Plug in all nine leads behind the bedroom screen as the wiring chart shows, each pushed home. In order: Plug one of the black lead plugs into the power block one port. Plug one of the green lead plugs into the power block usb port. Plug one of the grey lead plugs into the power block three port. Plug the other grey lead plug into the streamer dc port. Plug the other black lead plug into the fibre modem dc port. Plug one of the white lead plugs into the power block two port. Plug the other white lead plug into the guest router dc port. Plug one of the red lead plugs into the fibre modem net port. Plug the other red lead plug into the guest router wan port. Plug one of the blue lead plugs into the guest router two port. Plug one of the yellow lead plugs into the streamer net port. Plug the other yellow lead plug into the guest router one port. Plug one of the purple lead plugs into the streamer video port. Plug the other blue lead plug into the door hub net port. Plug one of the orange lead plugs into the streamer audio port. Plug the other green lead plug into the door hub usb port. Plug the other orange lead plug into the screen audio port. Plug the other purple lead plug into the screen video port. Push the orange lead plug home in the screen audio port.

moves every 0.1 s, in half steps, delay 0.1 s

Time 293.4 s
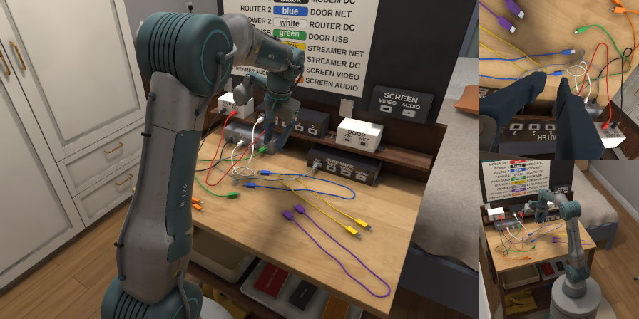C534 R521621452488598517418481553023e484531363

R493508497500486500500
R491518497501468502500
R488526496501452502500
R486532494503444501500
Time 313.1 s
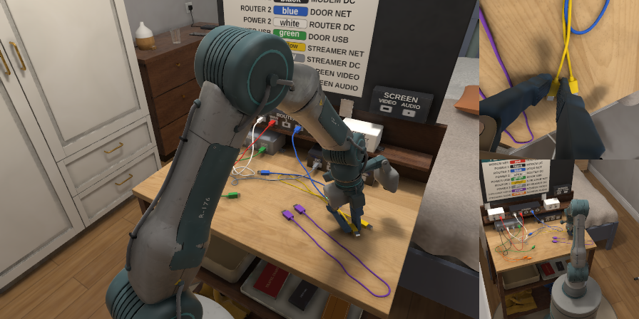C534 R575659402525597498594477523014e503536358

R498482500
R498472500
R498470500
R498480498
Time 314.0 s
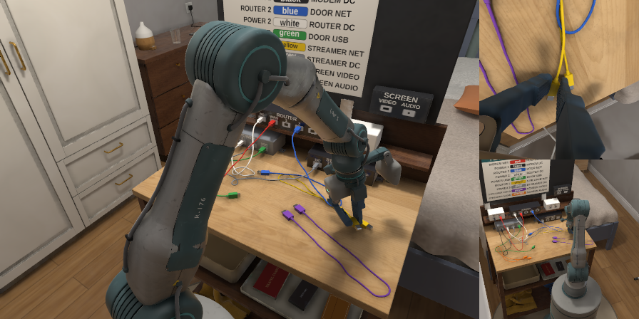C534 R575654402525597498594477523014e500534356

R496488507500488498500
R496474518500472498500
R493456527500456498500
R492446531500446500500
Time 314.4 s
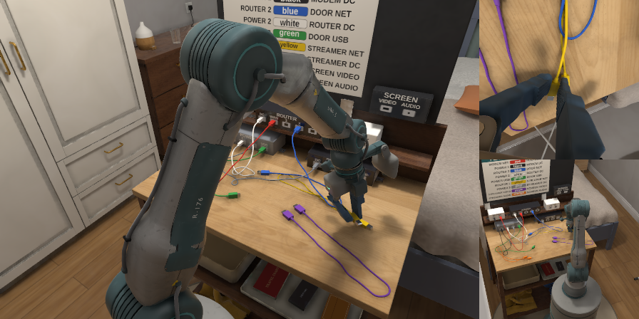C534 R575650404526597501590476535014e499533355

R492440536500440500500
R491440538501440498500
R491442540503440499500
R490444539503438500500
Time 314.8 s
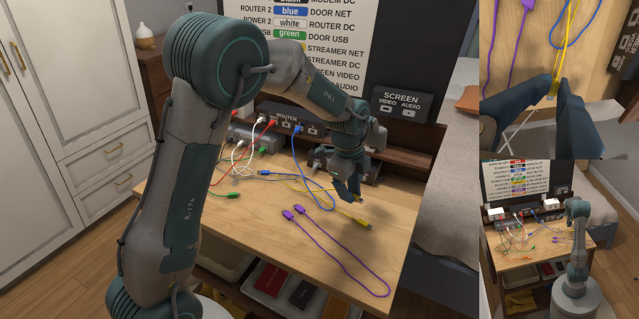C534 R573637412524596511568475569014e494531352

R491450544501438499500
R490456547502438499500
R487468554502438499500
R486476557502438499500
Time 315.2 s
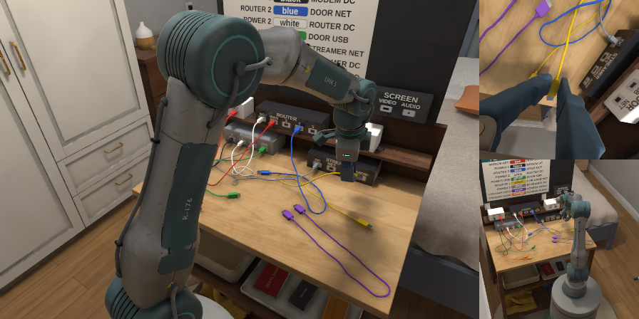C534 R571627421517596520531475592014e493530351

R484486562502440499500
R484492564502440500500
R484500566502438500500
R483508566504438498500
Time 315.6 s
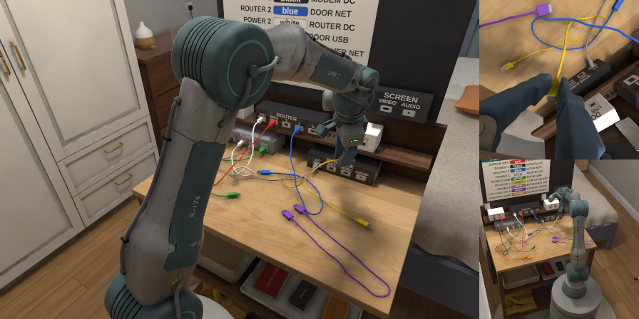C534 R569624434508596526489475596014e496533356

R484516560504438499500
R484524554502440499500
R487536546502440501500
R486548540502440501500
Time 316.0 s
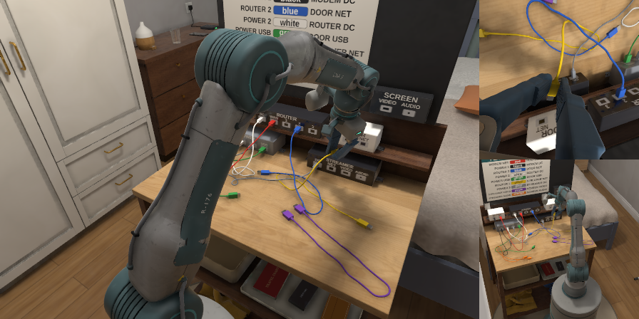C534 R566628446496596528449474582014e502538364

R488558533504442501500
R491564526503446500500
R494568517503462500500
R497570513502480499500
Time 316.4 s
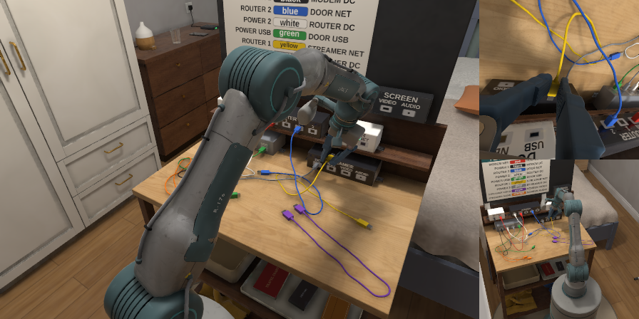C534 R564640453485596525421473555014e510547372

R497564507502492499500
R499554506
R501538502
R501524502
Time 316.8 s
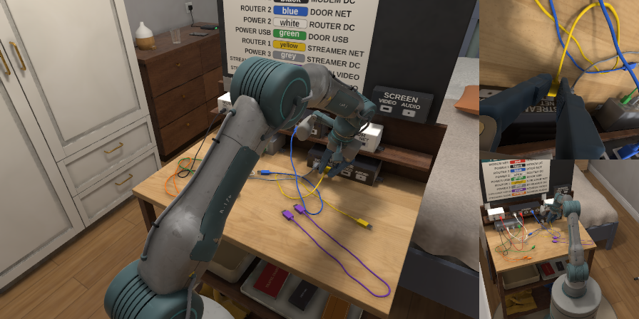C534 R564653455483595525418473550014e514553377

R500514500
R498508501
R497504499
R497502499
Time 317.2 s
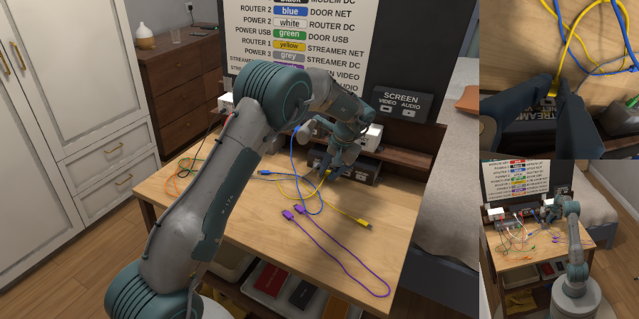C534 R565655455483595525418473550014e515554378

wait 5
R501500502
R503500505
R504500507
R503502508
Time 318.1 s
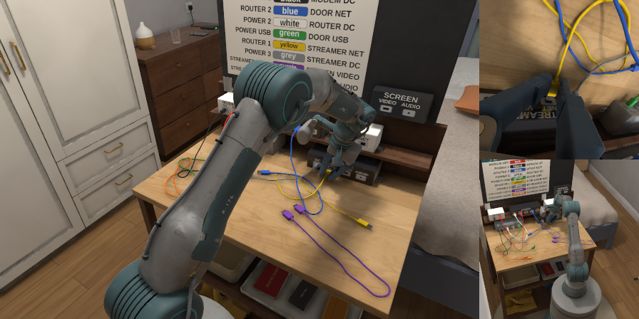C534 R565655456484595525418473550014e515555378

R504500509
R504500509
R505500511
R506500513
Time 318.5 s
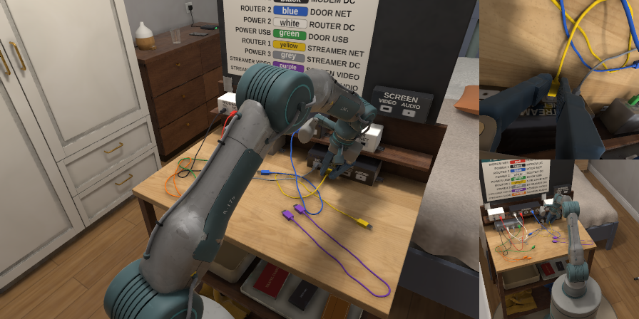C534 R566655457483595525418473550014e516557380

R507500514
R507502514
R507502514
hold
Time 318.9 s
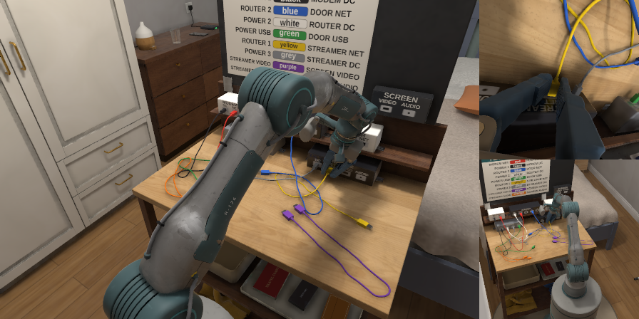C534 R568655459483596524418473551014e517559381

R499502503
R497502499
hold
hold
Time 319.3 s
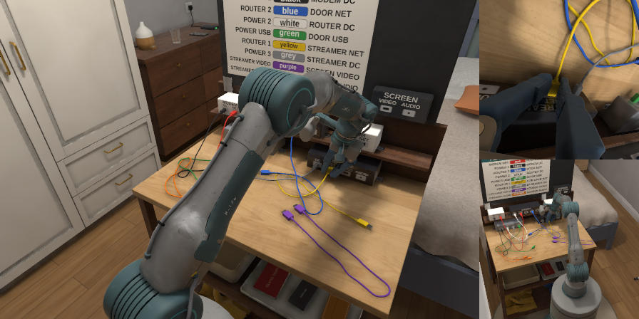C534 R568655459483595525418473550014e517558381

hold
R497502499500500500510
R497502499500500500509
hold
hold
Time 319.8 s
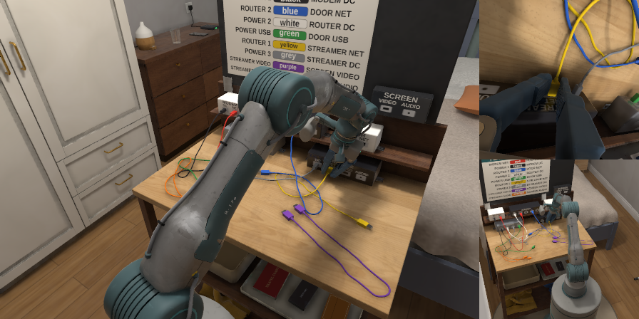C534 R568655459483595525418473550020e517558381

R500486493
R500460486499500498500
R496430476
R488406472497500499500
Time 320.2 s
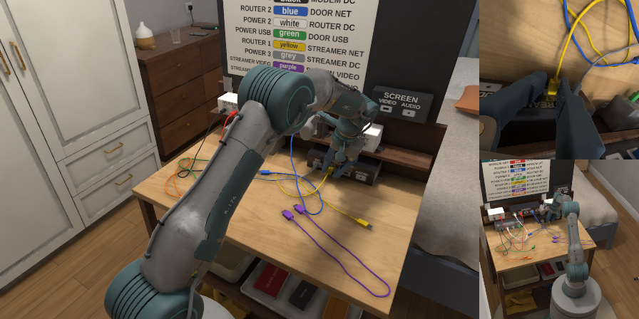C534 R568652458484596524418473551023e516557379

R489398462496500498500
R494402448494500499500
R507422428494500499500
R524446410494500499500
